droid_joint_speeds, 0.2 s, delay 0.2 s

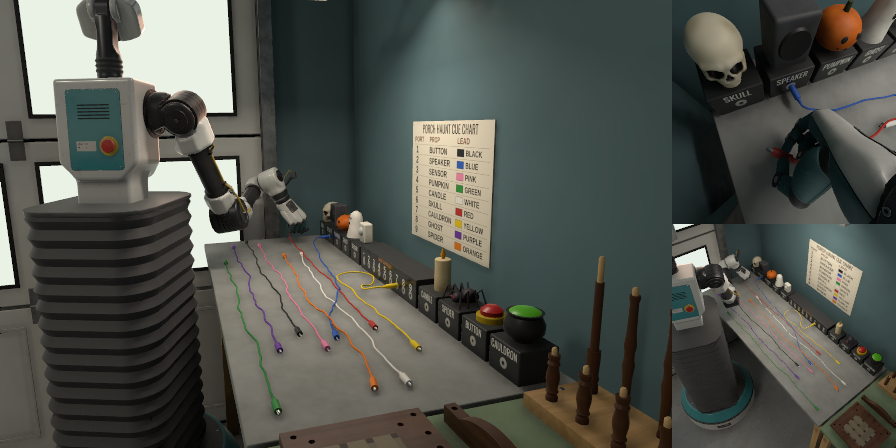R joints 23 11 86 -13 -95 120, 521 -385 36, 48 14 -86, -38 -86 -35, 1, tips 17 35 105, 19 57 108, 7 45 63, -10 42 56, -22 41 51. Torso joints 327. Base. Camera -1294 -699 419, 98 9 -19, 9 -100 -2

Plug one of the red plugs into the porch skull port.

[0.20, 0.01, -0.24, 0.19, -0.13, 0.66, 1.00, 0.000, 0.000, 0.000, 0.000, 0.000, 0.000, 0.000, 0.000, 0.000, 0.000, 0.000, 0.000, 0.000, 0.000, 0.000, 0.000, 0.000, 0.000, 0.00]
